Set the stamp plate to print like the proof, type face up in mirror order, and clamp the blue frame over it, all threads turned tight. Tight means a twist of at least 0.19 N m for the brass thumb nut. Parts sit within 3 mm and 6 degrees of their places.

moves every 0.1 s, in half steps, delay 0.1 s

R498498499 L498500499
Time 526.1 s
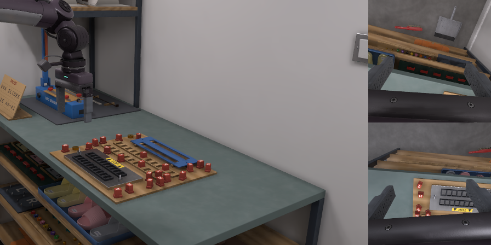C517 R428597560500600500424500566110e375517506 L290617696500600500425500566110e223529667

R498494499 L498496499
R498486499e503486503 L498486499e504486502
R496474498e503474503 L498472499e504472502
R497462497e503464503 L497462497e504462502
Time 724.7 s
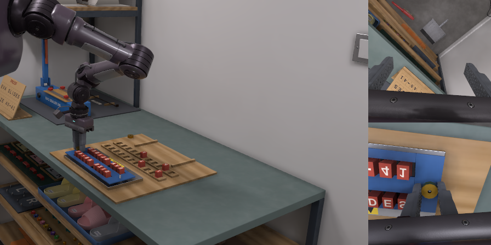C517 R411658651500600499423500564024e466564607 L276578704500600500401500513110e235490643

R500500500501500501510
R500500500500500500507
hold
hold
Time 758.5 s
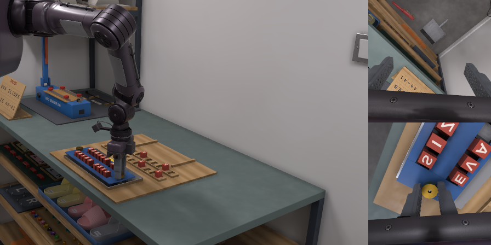C517 R456657596499600500529500596023e456531546 L276578704500600500401500513110e236490643

hold
hold
R500498500500500500510
R500498500501500499507
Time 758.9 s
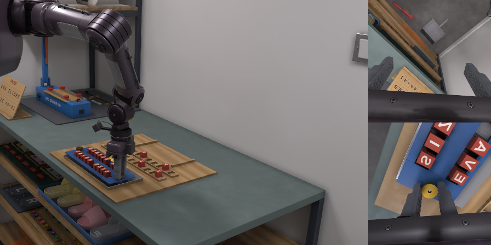C517 R456657596499600500531500595023e454534543 L276578704500600500401500513110e236490643

hold
hold
hold
hold
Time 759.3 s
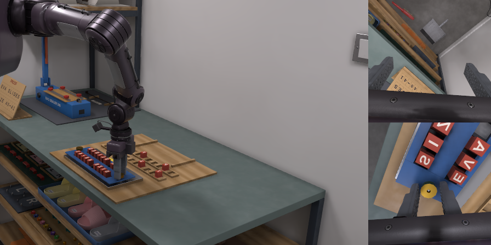C517 R456657596500600500531500595030e454534543 L276578704500600500401500513110e236490643

R497500497500498500500
R497500497500474500500
R499498499500444500500e513488515
R499498499500418500500
R499500499500400500500
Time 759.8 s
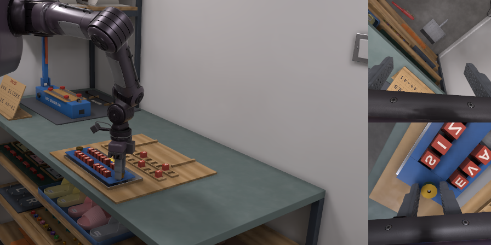C517 R456657596500600500517500599030e455532544 L276578704500600500401500513110e236490643

R499500499500392500500e523478533
R500498497500390500500
R497498497500388500500e516482524
R497498497500390500500
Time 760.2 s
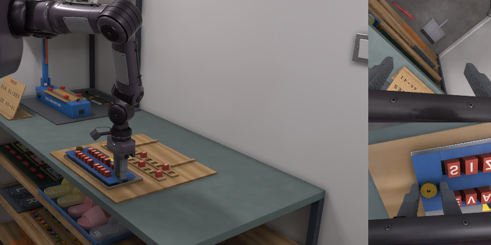C517 R456657596499600500435500576030e460527551 L276578704500600500401500513110e236491643

R501500499500390500500
R499500499500388500500e513488523
R499498499500388500500
R499498499500390500500
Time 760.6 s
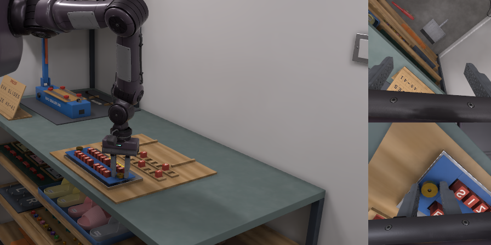C517 R456657596499600499400499501030e463524557 L276578704500600500401500513110e236490643

R499500499500390500500e510490520
R499500499501390499500
R500498497501390499500
R499498499500388500500e506494516
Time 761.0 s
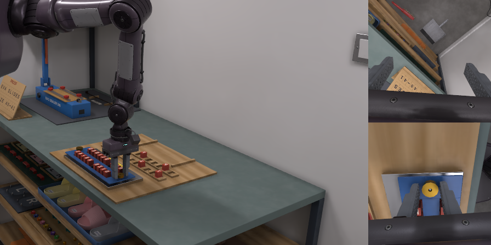C517 R456657596500600499426499433030e465521561 L276578704500600500401500513110e236490643

R499498499500388500500
R499498499500390500500
R499500499501390499500e504496510
R499500499501390499500
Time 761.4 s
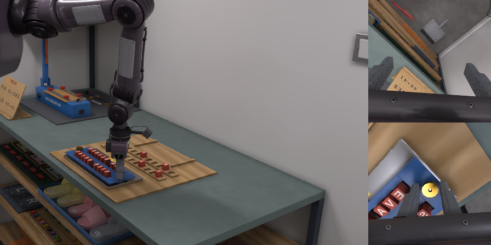C517 R456657596500600499513499401030e467519565 L276578704500600500401500513110e235490643

R499498499500388500500
R499498499500388500500
R499500499500390500500e502498506
R499500499500390500500
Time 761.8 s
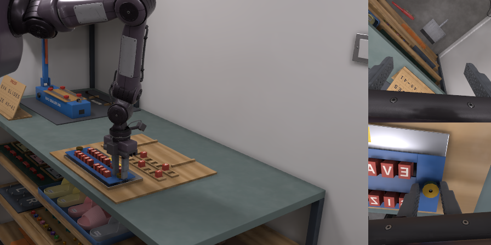C517 R456657596500600500583500445030e468518568 L276578704500600500401500513110e235490643

R500498497500402500500
R499498496500420500469
R499500499500452500500
R497500500500482500500
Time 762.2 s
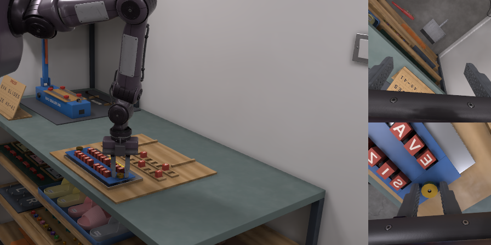C517 R456657596500600500599500515030e468517570 L276578704500600500401500513110e235490643

hold
hold
hold
R499498499501502499500
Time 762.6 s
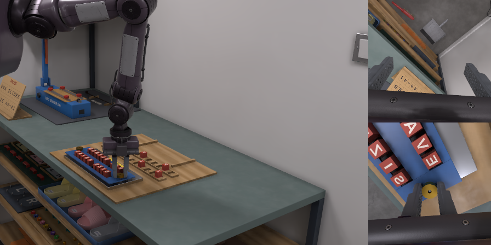C517 R456657596500600500597500523022e468517570 L276578704500600500401500513110e235490643

R499498499501526499500
R499498499500556500500
R499498499500582500500e497504487
R499498499500600500500
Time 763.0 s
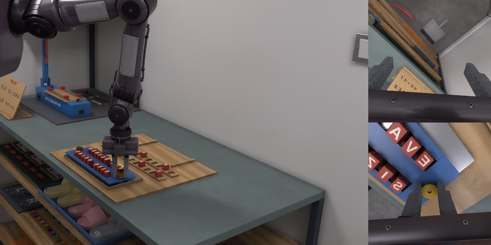C517 R456657596500600500600500494022e468517570 L276578704500600500401500513110e235490643

R497498497500608500500
R497498497500610500500e497506487
R496498498500610500500
R496498498500610500500
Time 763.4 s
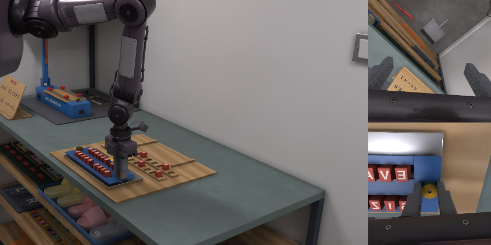C517 R456657596500600500563500422022e467518567 L276578704500600500401500513110e235490643

R496498498500610500500e495510486
R496498498500610500500
R494498500500610500500
R496498501500612500500e495510486
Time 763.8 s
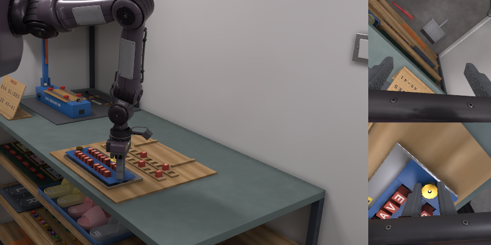C517 R456657596500600500484500401022e466520564 L276578704500600500401500513110e236490643

R496498501500610500500
R496498501500610500500e494512484
R496498501500610500500
R496498501500610500500
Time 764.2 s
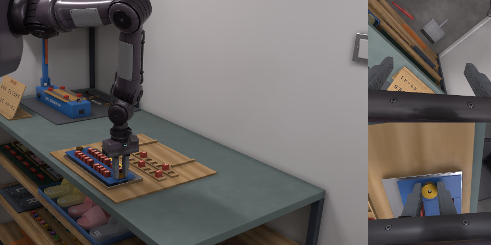C517 R456657596500600499415500447022e465522560 L276578704500600500401500513110e236490643

R497498503500610500500
R497498503500612500500
R497498503500610500500e501500501
R497500503501610499500
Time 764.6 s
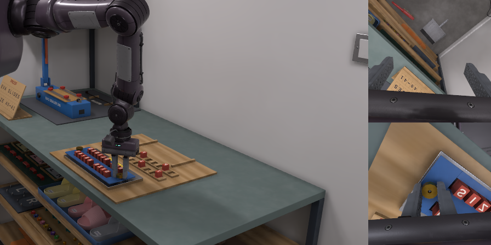C517 R456657596500600499404500529022e464523557 L276578704500600500401500513110e236490643

R498500504501610499500e501498501
R500500503501612499500
R500500503501610499500
R500500503501608499500
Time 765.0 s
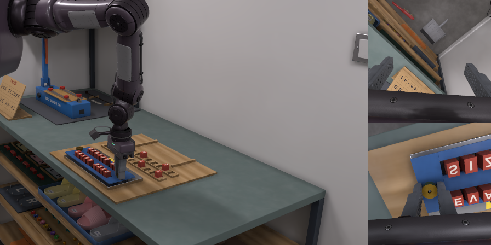C517 R456657596499600499459500591022e464523557 L276578704500600500401500513110e236490643

R501500501501584499500
R500500500501552499500
R500498500501536499500e491508484
R504498499501532499500e473532454
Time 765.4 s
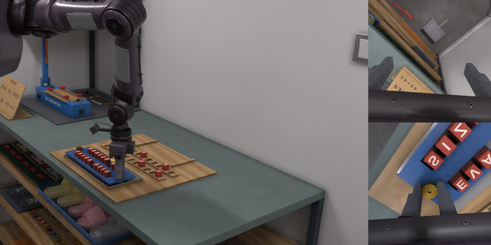C517 R456657596499600500513500599022e462525554 L276578704500600500401500513110e236490643

R501498499500526500500e459550438
R500498500501514499500
hold
hold
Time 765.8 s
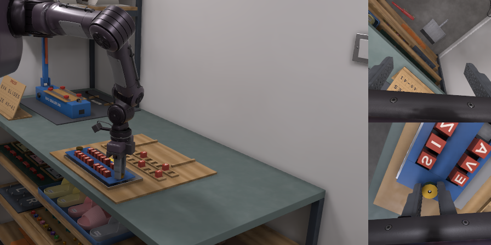C517 R456657596499600500528500596022e456532545 L276578704500600500401500513110e235491643

hold
R500498500500500500510
R500498500500500500509
hold
hold
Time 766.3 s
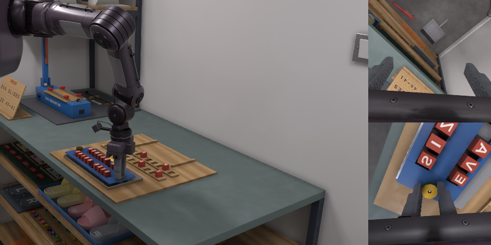C517 R456657596499600500528500596022e456532545 L276578704500600500401500513110e236490643

hold
hold
R499500496500488500500
R499500496500460500500e508494509
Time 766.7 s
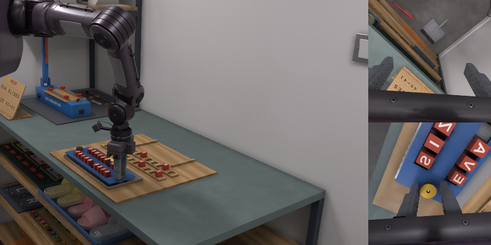C517 R456657597499600500528500596031e456532545 L276578704500600500401500513110e236490643

R499498499500430500500
R499498499500408500500e517484522
R499500499500394500500
R499500499501390499500
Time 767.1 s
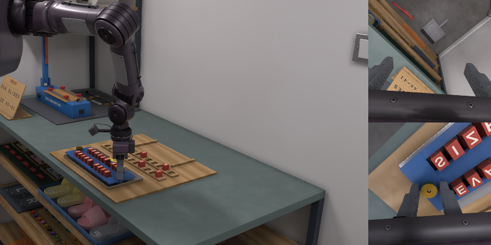C517 R456657596499600500480500598031e459529549 L276578704500600500401500513110e236490643

R497498497500390500500e517482528
R499498499500390500500
R499498499500388500500
R499498499500388500500e511488522
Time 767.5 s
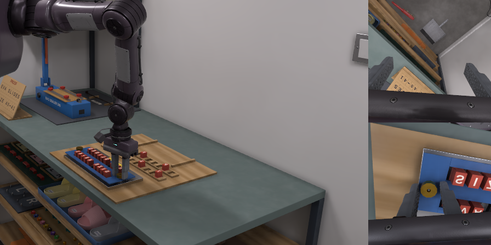C517 R456657596500600499413500550031e463525555 L276578704500600500401500513110e236490643

R499500499500390500500
R499500499500390500500
R499498499500390500500e507492517
R499498499500390500500
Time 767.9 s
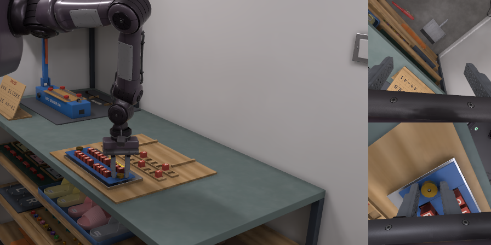C517 R456657596500600499406500467031e465522561 L276578704500600500401500513110e235490643

R499498499501388499500
R497500497500388500500e506496516
R500500497500390500500
R501498499500390500500
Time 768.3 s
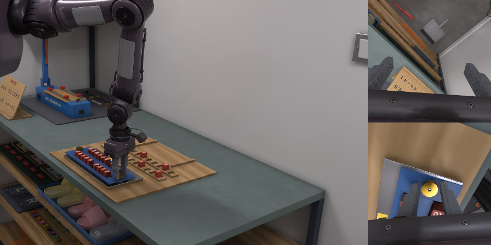C517 R456657596501600499463499407031e466520564 L276578704500600500401500513110e235490643

R499498499500390500500e504496510
R497500500500388500500
R499500499501388499500
R500498497501390499500
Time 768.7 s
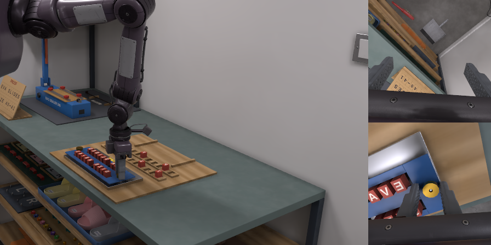C517 R456657596501600500546499411031e467519567 L276578704500600500401500513110e236490643

R499498499500390500500e502496509
R499498499500388500500
R499498499500394500500
R497500497500410500500
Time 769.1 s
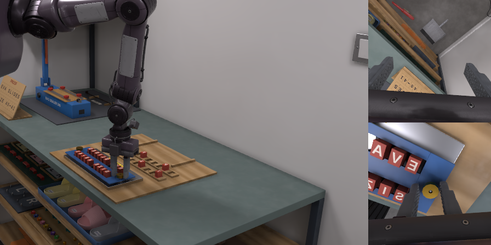C517 R456657596501600501594500466031e468518569 L276578704500600500401500513110e235490643

R499500499500436500469
R499498499500468500500
hold
hold
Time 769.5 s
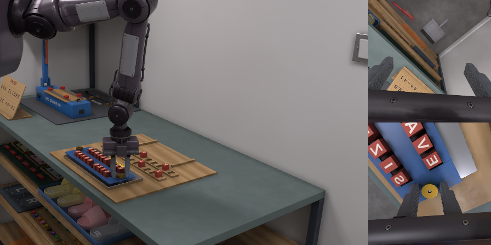C517 R456657596500600500597500524031e469517572 L276578704500600500401500513110e236490643

hold
R499500499
R499500499500512500500
R499500499500542500500e498504489
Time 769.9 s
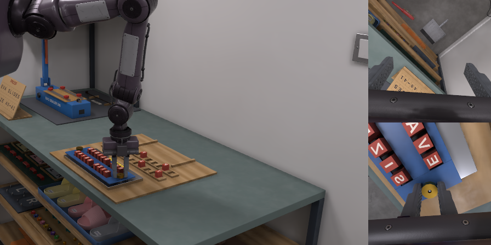C517 R456657596500600501597500525023e469517572 L276578704500600500401500513110e235490643

R499500499500572500500
R499500499500594500500
R499500499500608500500
R497500497500614500500e498506489
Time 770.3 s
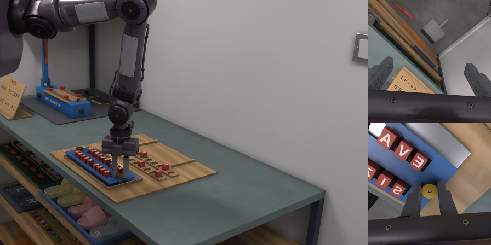C517 R456657596500600500599500486023e468518570 L276578704500600500401500513110e236490643

R497500497500614500500
R496500498500614500500e497506484
R496500498500614500500
R496500498500614500500
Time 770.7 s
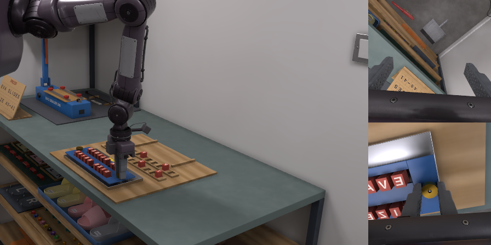C517 R456657596501600500544499410023e467519567 L276578704500600500401500513110e236490643

R496500498500614500500e497508487
R496500501500616500500
R496500501500614500500e495512486
R496500501500614500500
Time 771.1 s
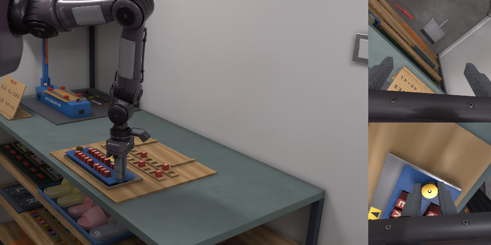C517 R456657596501600499458499409023e466520564 L276578704500600500401500513110e236490643

R496500501501614499500
R496500501501614499500e491514478
R497500503503614500500
R497500503503614500500e498504494
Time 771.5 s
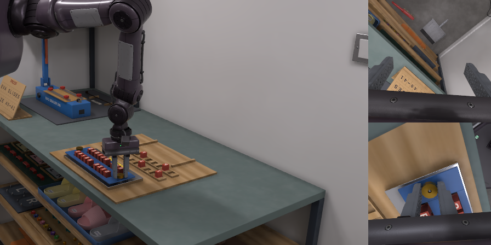C517 R456657596500600498403500474023e465522560 L276578704500600500401500513110e236490643

R497500503500614500500
R497500503500614500500e501502501
R497500503501608499500
R500500503501592499500
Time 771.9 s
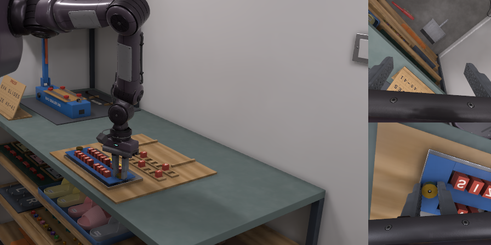C517 R456657596499600499418500558023e464523558 L276578704500600500401500513110e236490643

R500500503501568499500
R499500501503536500500
hold
R499500501500504500500
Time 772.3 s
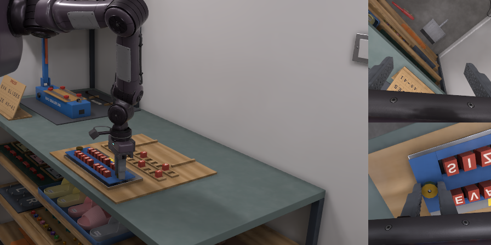C517 R456657596499600500456500590023e463524556 L276578704500600500401500513110e236490643

hold
hold
R499500501500528500500
R499500501500550500500
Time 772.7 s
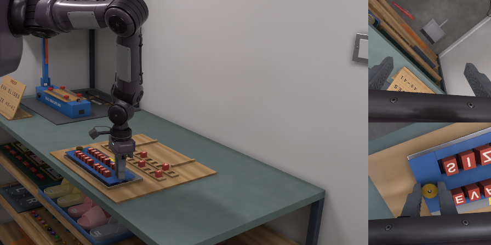C517 R456657596499600499457500590023e463524556 L276578704500600500401500513110e236490643

R499500501503538500500
hold
hold
R499500501500532500500
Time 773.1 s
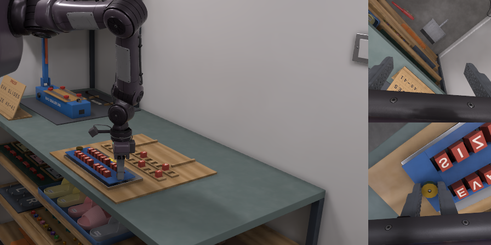C517 R456658596499600500480500598023e463524555 L276578704500600500401500513110e236490643

R499500501500562500500
R499500501500566500500e485520474
R499498501503542500500
hold
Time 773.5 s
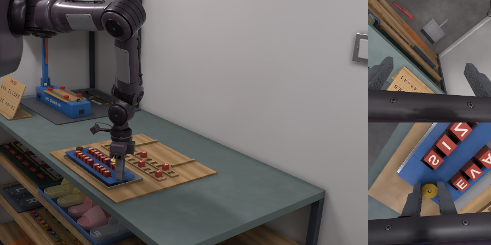C517 R456658596499600499515501599022e461527552 L276578704500600500401500513110e236491643

R499500501501506499500
hold
hold
R499500501500502500512
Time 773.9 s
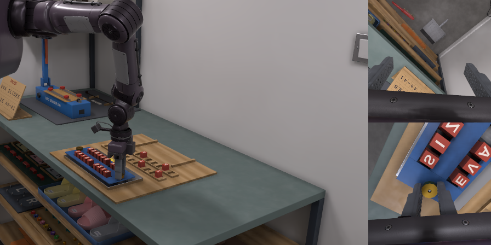C517 R456658596499600500521500598022e460527551 L276578704500600500401500513110e236491643

hold
hold
hold
hold
R499498496
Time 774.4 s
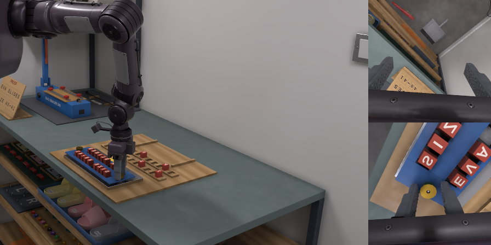C517 R456658597499600500522500598034e460527552 L276578704500600500401500513110e236491643

R499494496
R499480496
R499464496500498500500e482486476
R499446499500488500500e472476466
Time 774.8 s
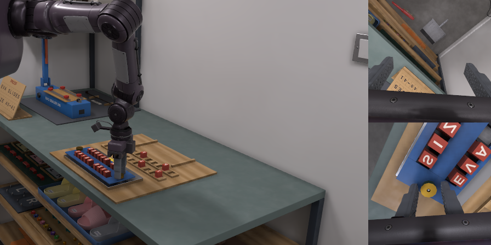C517 R456656596499600500522500598034e459526550 L276578704500600500401500513110e236491643

R497432500500474500516
R497426497500450500500
R499422499500428500536
R499430499500418500500e472456487
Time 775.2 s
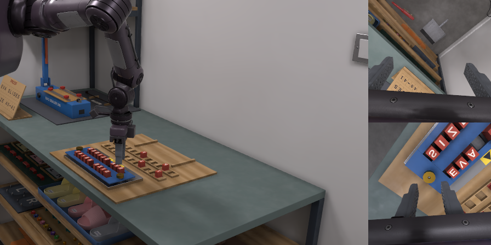C517 R456642596499600500501500600035e453519544 L276578704500600500401500513110e236490643

R499444499500418500530e477464489
R500460497500434500500e486472499
R500474497500452500500e492480499
R499488499500474500500
